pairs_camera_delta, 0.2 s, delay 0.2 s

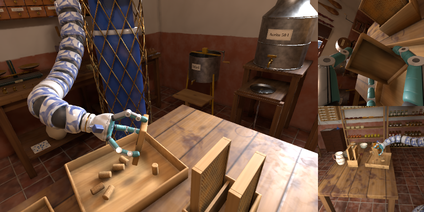R -64 90 596, 97 23 10, -25 85 46, 106, tips 0 -56 147, 56 33 147, -54 33 147. Camera 539, -5 -88 -48

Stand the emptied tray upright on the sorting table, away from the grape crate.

position x=+62 y=-20 z=+53 rotation rx=-5.3 ry=-14.3 rz=+8.1 grip=-15 thumb thumb_x=+0 thumb_y=+4 thumb_z=+0 index index_x=-30 index_y=-7 index_z=-2 middle middle_x=+30 middle_y=-7 middle_z=-2
